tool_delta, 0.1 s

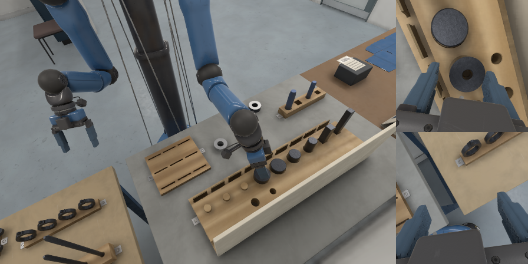R -474 555 404, 7 87 -49, -99 0 -15, 94. L 150 657 340, 33 94 -12, -3 -12 -99, 62. Base. Camera 760, -9 79 61, 99 11 0

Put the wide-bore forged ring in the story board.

R500500499 L500477498485506495514 B500500500
